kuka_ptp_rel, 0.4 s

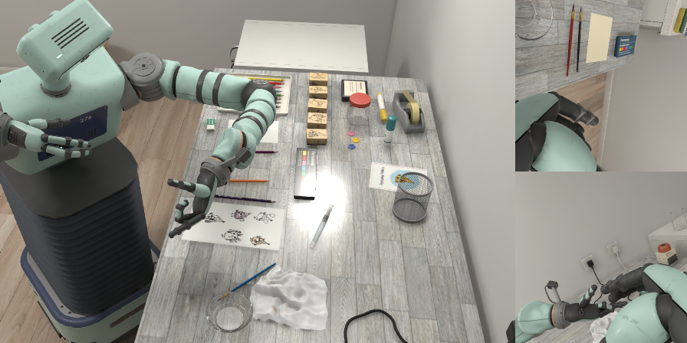R joints 90 84 -13 135 -112 68 -81, 459 -84 357, 6 93 -35, 100 -6 2, 81, tips 13 -10 103, 18 89 104, 3 90 105. L joints 96 61 -53 95 -62 35 -69, 647 -2 254, 3 -92 39, -41 35 85, 61, tips 13 11 103, 13 -89 104, 5 -37 62. Torso joints 65. Camera 1311 -344 1004, -57 47 -67, 63 77 0

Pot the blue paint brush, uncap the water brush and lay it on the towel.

R: PTP_REL {A1 0.05, A2 0.00, A3 -0.02, A4 0.00, A5 -0.01, A6 0.03, A7 0.01}
L: PTP_REL {A1 17.21, A2 -4.71, A3 -20.71, A4 -6.59, A5 -29.23, A6 17.91, A7 -33.40}
